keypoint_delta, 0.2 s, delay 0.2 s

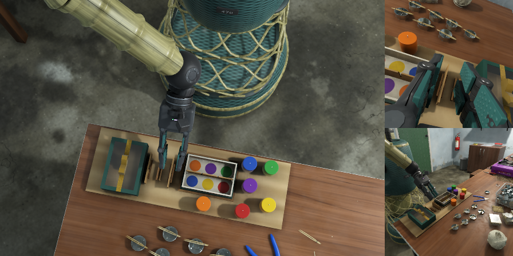R -49 1139 204, -12 61 -79, -99 0 15, 28. Camera 1236, 0 97 24, 100 0 0

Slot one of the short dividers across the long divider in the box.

R502502499492500500492500504
